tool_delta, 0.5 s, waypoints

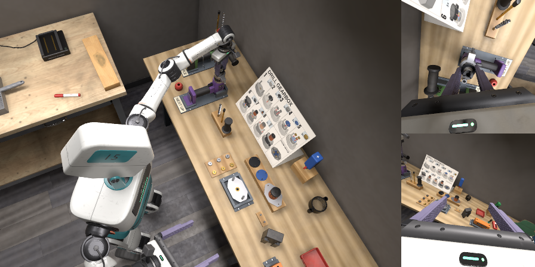R 46 1042 122, 81 37 45, 56 -28 -78, 128. L 157 1304 998, 0 100 0, -66 0 -75, 42. Base. Camera 1506, 4 90 43, 100 -4 0

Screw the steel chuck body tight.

R500500500 L500500500500500624485 B500500500
